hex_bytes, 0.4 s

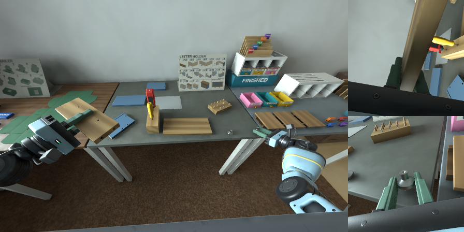R 516 565 448, -45 35 82, 88 0 47, 30. L -283 274 280, 52 0 85, 1 100 0, 16. Base. Head -3 45. Camera 1345, 0 70 71, 100 0 0

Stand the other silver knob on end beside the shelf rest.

7C8806813800800800FEE800800800800800800FFF800800800800800
